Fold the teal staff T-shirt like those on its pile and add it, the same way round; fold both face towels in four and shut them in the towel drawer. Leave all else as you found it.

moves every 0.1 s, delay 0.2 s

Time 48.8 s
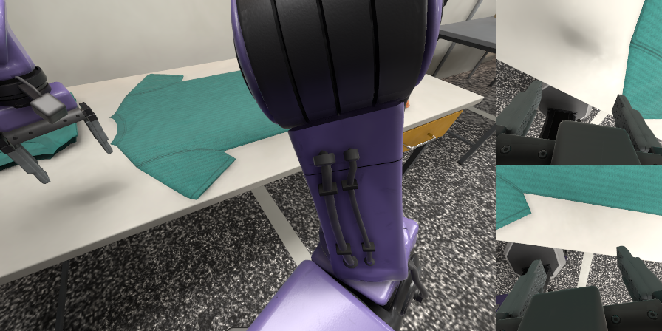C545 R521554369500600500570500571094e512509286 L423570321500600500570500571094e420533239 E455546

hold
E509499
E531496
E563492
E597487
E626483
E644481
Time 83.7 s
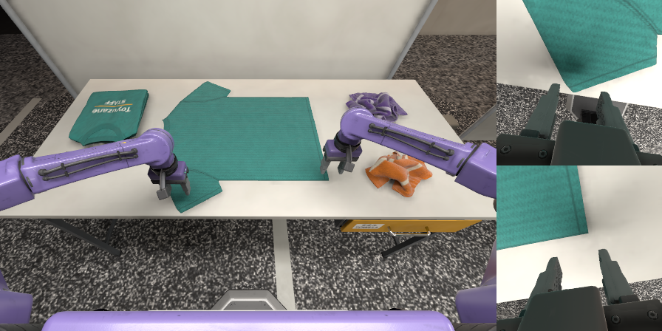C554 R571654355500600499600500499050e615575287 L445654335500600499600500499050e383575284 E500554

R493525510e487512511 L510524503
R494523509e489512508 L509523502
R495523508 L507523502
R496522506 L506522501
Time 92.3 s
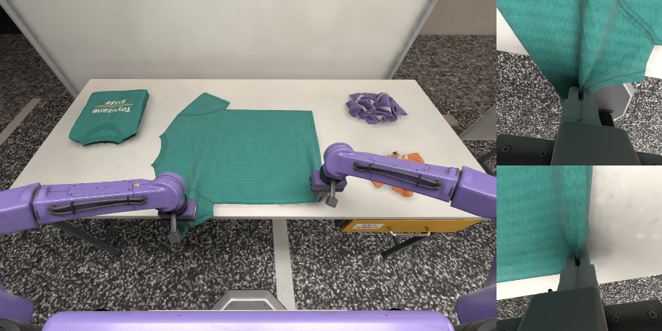C554 R561668336500600501600500499005e618581283 L452668312500600500600500499004e381582280 E500554

R500500468 L499500470
R499500469 L499500470
R499500471 L499500472e493504487
R499500473 L499500473
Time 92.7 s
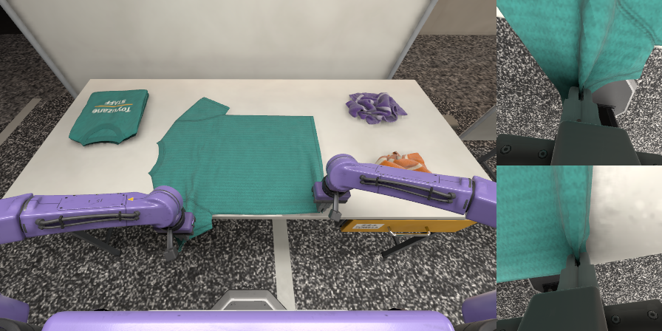C554 R561668326500600501600500499005e622580279 L452668303500600500600500499004e378581277 E500554

R500500475499500500500 L499500475
R500500477 L499500477
R500500479 L499499480
R500500482e506503489 L499500483
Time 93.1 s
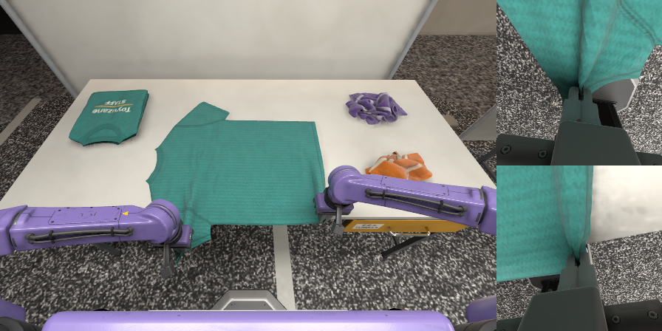C554 R561669318500600500600500499005e625579275 L451669294500600500600500499004e376583273 E500554

R500500487 L499500488
L500500493
hold
L500500499
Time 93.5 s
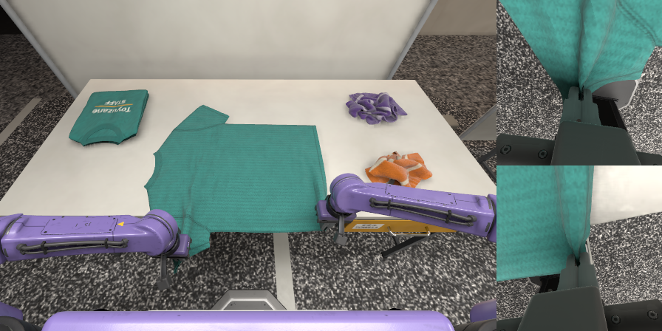C554 R561668312500600500600500499005e626580272 L451668289500600500600500499004e375583270 E500554

hold
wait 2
R500496501 L500491501
R500493502499500500500 L500482504
R500489503498500500500 L500475507
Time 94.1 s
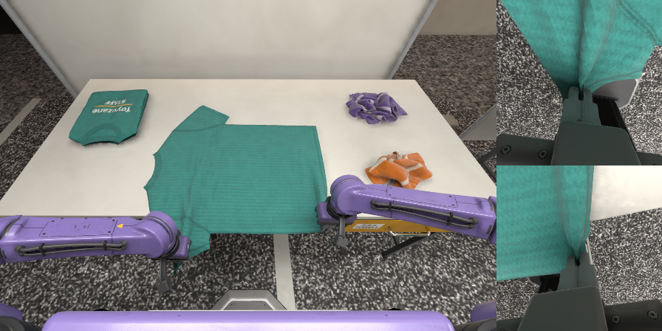C554 R561668311500600500600500499005e627580271 L451668288500600500600500499004e375583270 E500554

R500488503 L500479507
R500491503498500500500 L500487505
R500494502
hold
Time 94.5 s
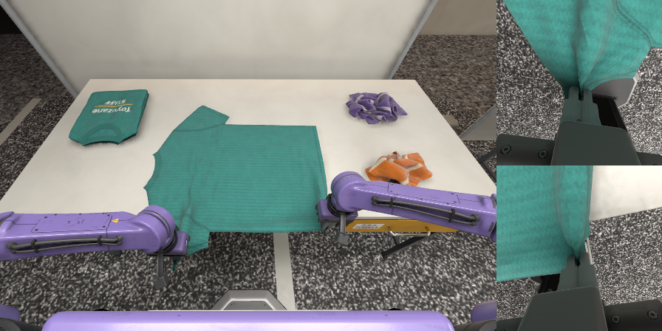C554 R561666312500600498600500499005e627579271 L451662289500600500600500499004e374580269 E500554

L500499500
hold
hold
R500497502 L500492505
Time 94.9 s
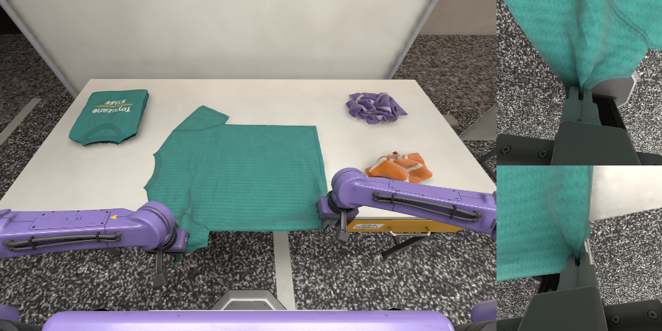C554 R561664312500600497600500499005e626578271 L451661290500600500600500499004e374580269 E500554

R501494504499500500500 L500485509
R501491506498500500500 L500478515
R501490508 L500476518
R501490509497500501500 L500475522500500501500
R501490510 L500475524
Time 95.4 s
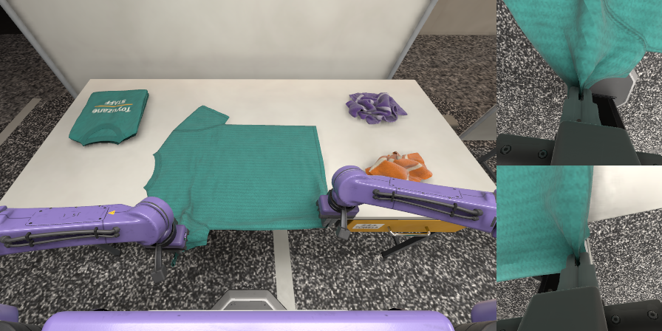C554 R561663313500600496600500499005e626578272 L451658292500600500600500499004e374578269 E500554

R501491511497500500500 L501475526
R500491512 L501475527e505491509
R500491513497500500500 L501475530e505492510
R500491514497500500500 L500474534e505493511
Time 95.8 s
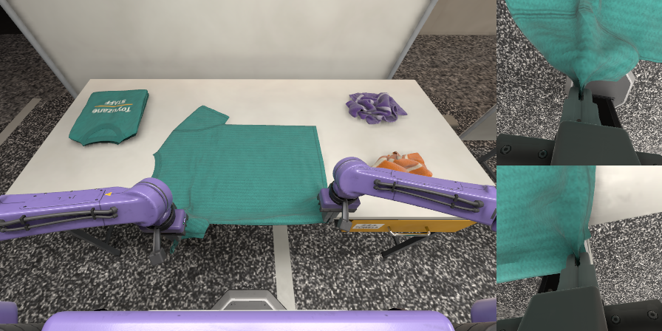C554 R562660316500600493600500499005e625576274 L451649300500600500600500499004e375574272 E500554

R500491516497500500500 L500472538
R500491518497500500500 L500471542
R500491519497500500500 L501471545
R501492520497500500500e492499512 L501473547
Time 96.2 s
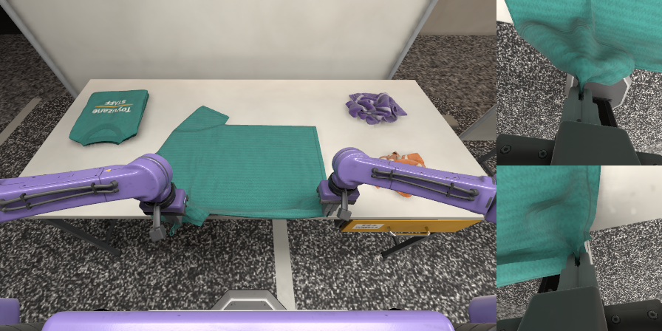C554 R562658320500600491600500499005e624576276 L451642309500600500600500499004e376572275 E500554

R501494520497500500500e492500512 L501478548
R501496520497500500500e491502512 L501484547
R500498520497500500500 L501493547
R500501519497500500500 L501500547
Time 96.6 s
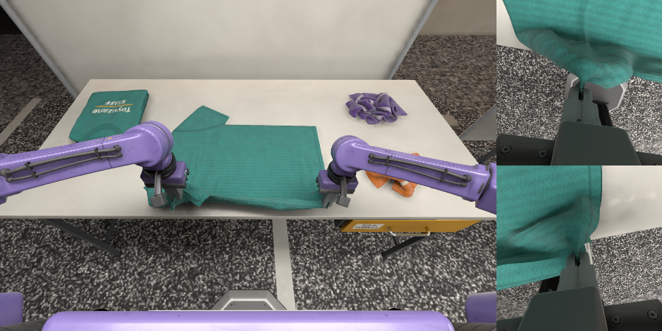C554 R562655327500599487600500499005e621574281 L451633325500600500600500499004e382568282 E500554

R500504519496500500500 L500510548e521506523
R500506520496500500500 L500516548e522511523
R501508520 L500522548
R501509519497500500500 L500525547
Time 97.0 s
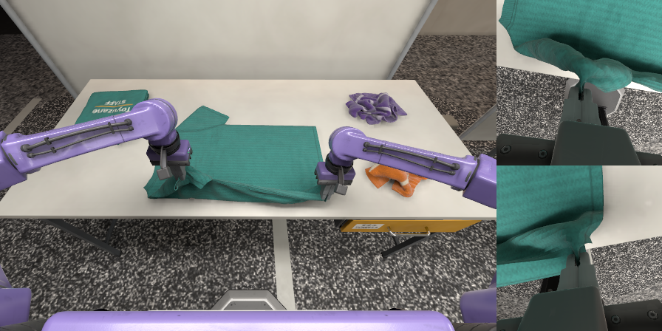C554 R562655332500599484600500499005e618575284 L452633338500600499600500499004e386568287 E500554

R501510517497500501500 L500527543
R500511515496500501500 L500528539
R500511514 L500528534
R500511513497500500500 L500528531e522518515
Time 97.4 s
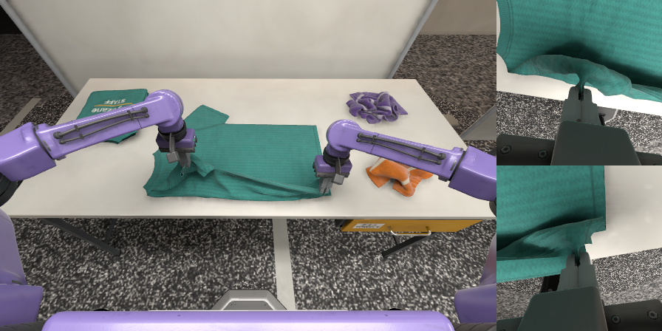C554 R562657338500598480600500499005e614576289 L452638352500600499600500499004e393570294 E500554

R500511512 L500528529e521520512
R500511511498500500500 L500528527
R500511510498500500500 L500530525
R501512510498500500500 L500531523
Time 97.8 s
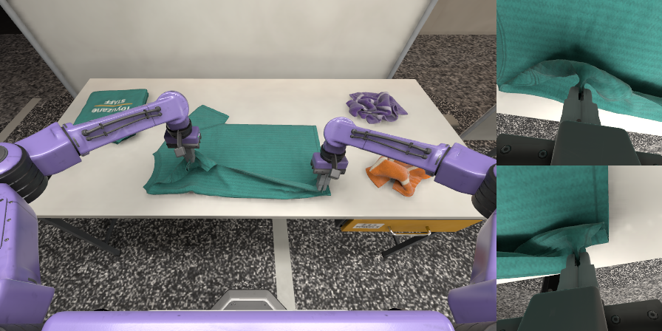C554 R562660342499597476600501499005e610578292 L452647363500600499600500499004e400576299 E500554

R501512509497500500500e489511507 L500532521
R501513508 L499532519
R500513507497500500500 L499533516
R500513505 L500531514
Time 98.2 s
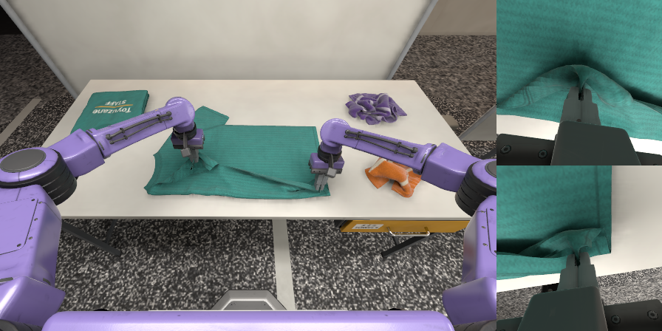C554 R562665346499596474600500499005e606581295 L452657370500600499600500499004e408582303 E500554

L500523509
hold
R500502500
hold
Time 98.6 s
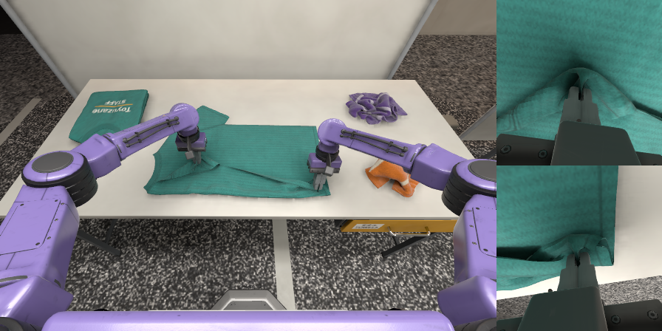C554 R562669347499596471600500499005e603583297 L452667375500600499600500499004e414587304 E500554

hold
hold
hold
hold
L500500500
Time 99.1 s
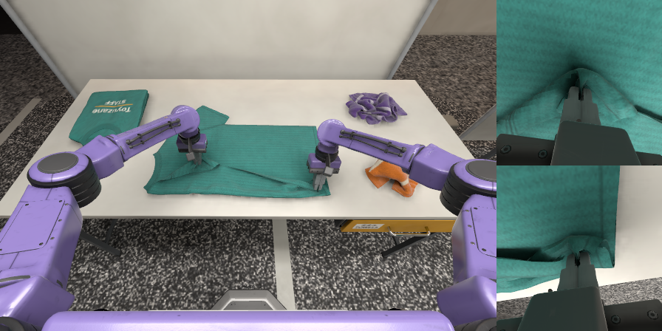C554 R562669348499596471600500499005e603583297 L452668375500600500600500499004e415587305 E500554

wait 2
R500500499 L500500499 B501500500
R500500498 L500500498 B502500500
R500500496 L500500496 B504500500
R500500494 L500500495 B505500500
R500500493 L500500493 B506500500
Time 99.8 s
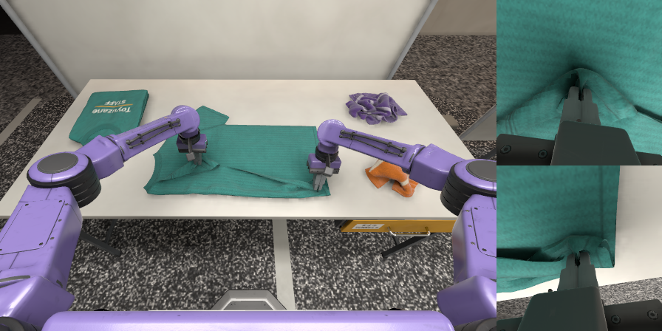C554 R562669347499596471600500499005e603583297 L452668375500600500600500499004e415587305 E500554

R500501491 L499500491 B507500500
R501500490 L499500489 B509500500
R500500488 L500500488 B510500500
R500500487 L500501487e488501495 B511500500
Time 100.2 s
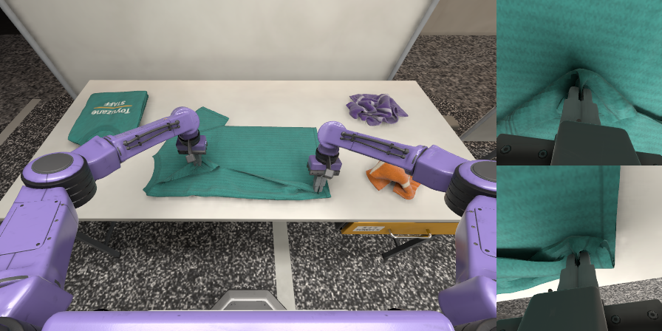C554 R562669345499596471600500499005e604583296 L452668373500600500600500499004e413587304 E500554

R500500485 L500501485 B512500500
R501500483 L500500483 B513500500
R500500482 L500500482 B514500500
R500501481 L500500481 B515500501
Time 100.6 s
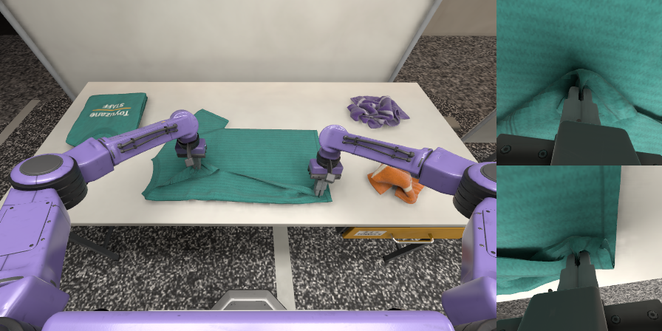C554 R562669341499596471600500499005e608582295 L452668369500600500600500499004e408586303 E500554

R500501480499500500500e510500491 L500500480 B515500501
R500500479e511500490 L500500479 B516500500
R500500478e511502489 L500500479 B517500500
R500500478e512499489 L500500478e486500491 B517500500
